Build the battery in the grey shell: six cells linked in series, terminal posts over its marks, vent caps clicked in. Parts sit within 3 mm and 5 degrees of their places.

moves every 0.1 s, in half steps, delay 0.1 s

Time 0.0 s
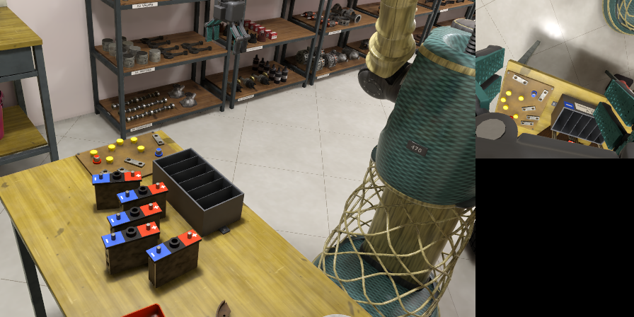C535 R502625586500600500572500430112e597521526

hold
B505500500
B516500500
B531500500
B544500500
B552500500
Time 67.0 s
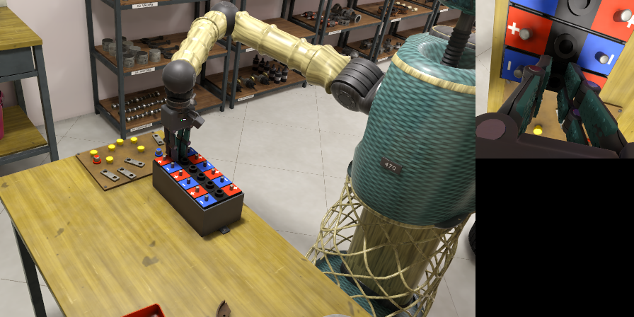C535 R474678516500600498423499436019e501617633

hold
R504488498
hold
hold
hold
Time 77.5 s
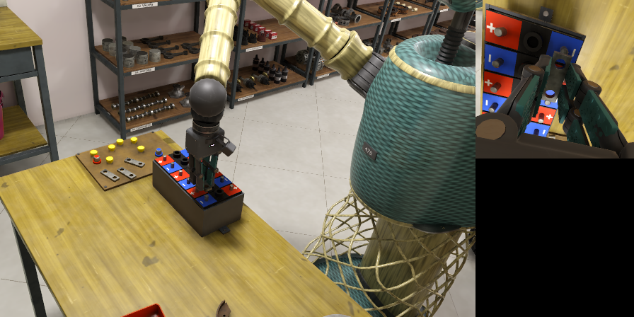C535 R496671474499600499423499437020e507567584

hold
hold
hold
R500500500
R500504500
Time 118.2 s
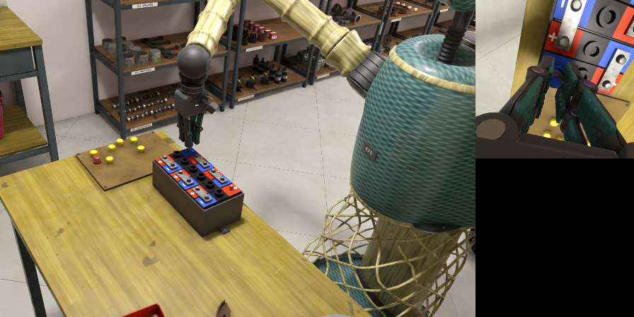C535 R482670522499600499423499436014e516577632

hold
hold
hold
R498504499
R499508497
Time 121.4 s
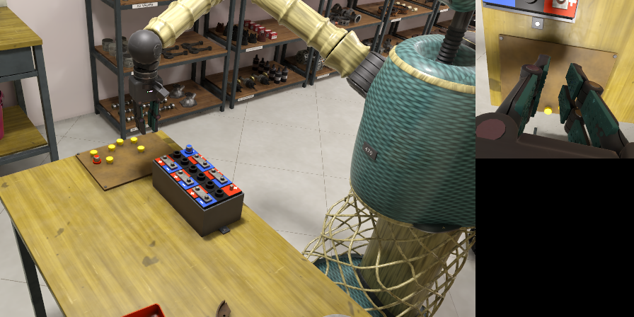C535 R445664526500600499413500450023e510580624

R396526512499514502500e471526458
R399534511499512502500e469530454
R406548510501512503500e469536454
R416562509501514503500e469542454
R433578508501514503500e470548460
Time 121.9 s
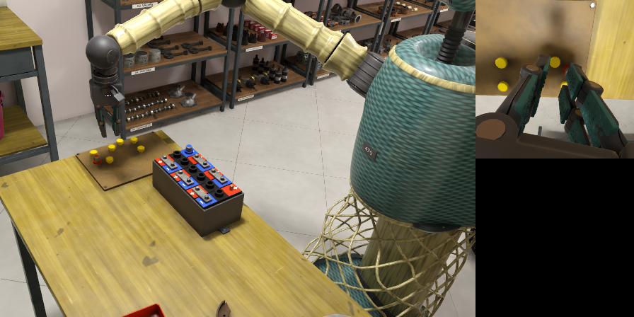C535 R418675529500600499408500461023e502589611

R451584504501512503500e474550469
R473574503501510503500
R491554499501506503500
R501526498
hold
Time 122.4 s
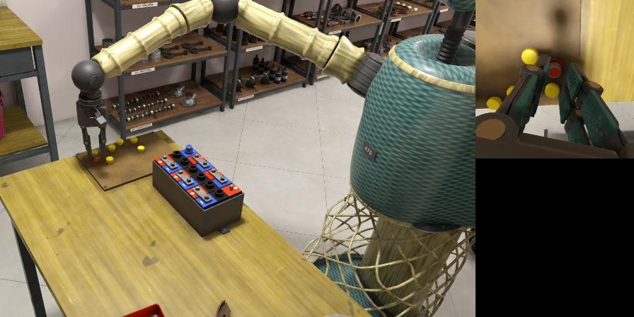C535 R411691530500600499405499468023e498598606

hold
R500516500
R501530498
R501530498
R500518500
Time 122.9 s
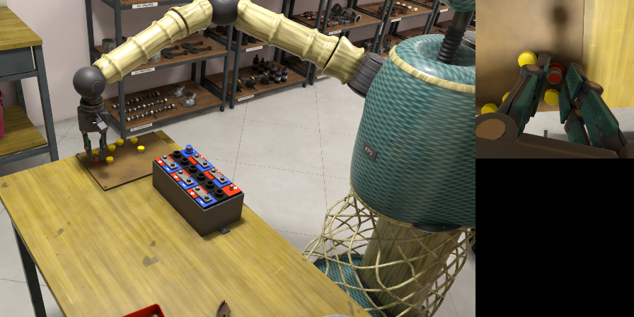C535 R411696530499600499405499468023e497599605

R502508501
hold
hold
hold
R501498498500500500477
hold
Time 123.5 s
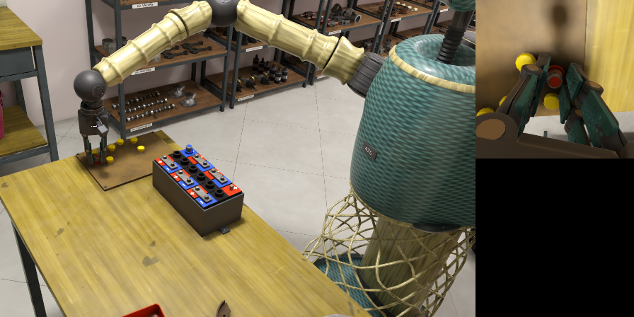C535 R411698530499600499405499468022e497600605

hold
hold
hold
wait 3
R503474499e502496508
R506448497500498500500
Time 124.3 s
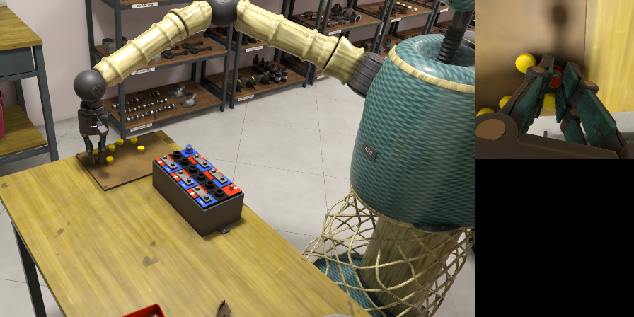C535 R411697530499600499405499468014e497600606

R522422490500494500500
R543412478500492500500e520452518
R562420469500492500500
R577436463501492498500
R589450459501492498500e521458516
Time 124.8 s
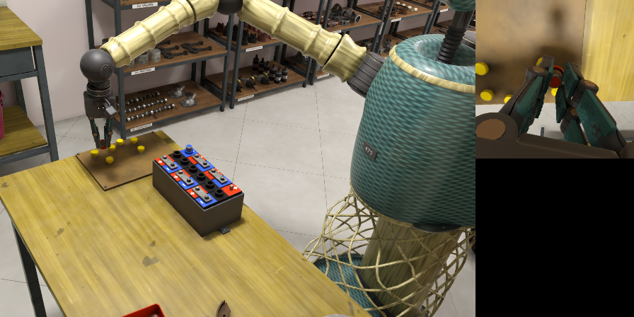C535 R422677525499600499407498463014e503587610

R593462455501490498500e519466515
R598470455499490497500e517468510
R599476453499490497500e517470507
R600480451499492497500e513472501
R600484451501492498500e511474497
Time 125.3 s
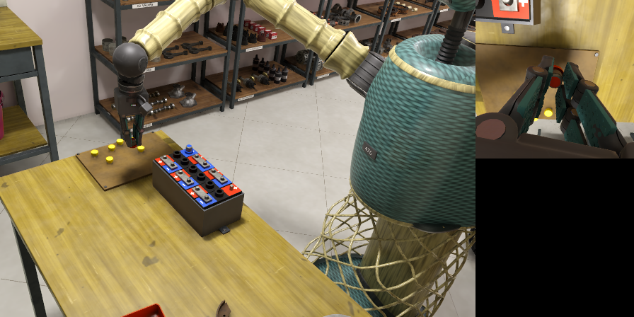C535 R448668513499600499411499455014e507578613

R600488451500490500500e509474492
R601492452498490499500e509476489
R601494452499492497500e507478483
R600496451499492497500e505478475
R600498451501490498500e504478472
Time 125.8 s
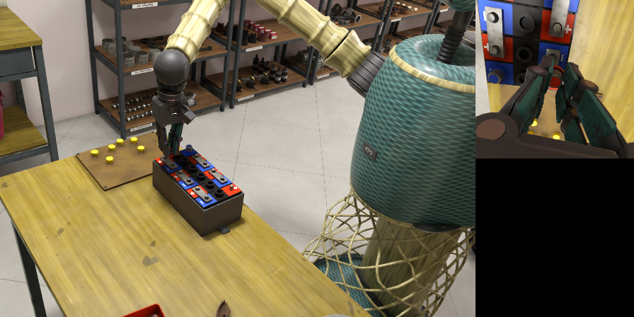C535 R475666501499600499415499447014e510571609

R600498451500490500500e503478467
R601500452498490499500e503478463
R600502451499490497500e502478460
R599506453501492498500e500480452
R590510457500492500500e500484452
